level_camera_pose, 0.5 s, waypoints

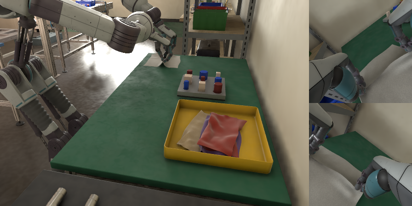R 47 456 1436, 0 100 -1, 99 0 -13, 0, tips 17 65 148, 31 59 153, 6 74 152. L 95 456 1633, 1 100 0, -94 1 33, 0, tips 21 -45 153, 30 -59 154, 5 -55 152. Base. Camera 1303, 0 47 88, 100 0 0
R512614609500600499599500487000t500500500i500500500m500500500 L524614658501600500406501533000t500500500i500500500m500500500 B500500500

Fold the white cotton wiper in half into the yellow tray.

R512611609500600499599500487000t509521488i497481490m501494497 L524611658t505465484i498523488m502506496
